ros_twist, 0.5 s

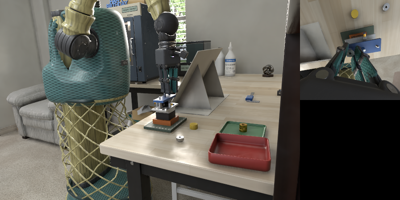R 560 -238 896, 0 0 -100, -51 -86 0, 20. Camera 902 -1020 1054, -47 85 -23, 88 47 -6

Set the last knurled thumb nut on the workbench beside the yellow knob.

twist: {linear: {x: 0.000, y: 0.000, z: 0.000}, angular: {x: 0.00, y: 0.00, z: -0.01}}
gripper: {position: 0.030}
